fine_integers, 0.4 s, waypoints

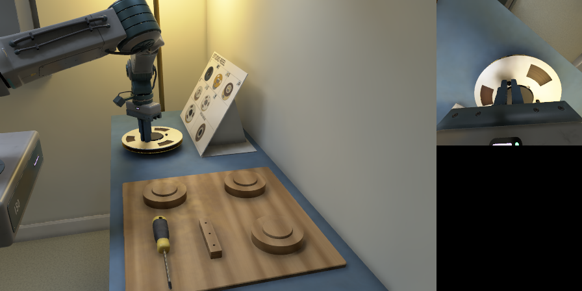R 436 435 855, 1 0 -100, -64 77 0, 8. Base. Camera 378 -727 1320, 23 89 -40, 97 -25 0
43570,43545,85472,-10695,29460,-9,805,0,0,0

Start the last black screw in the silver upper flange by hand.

43581,43565,85261,3991,31080,21,0,-34,1,1
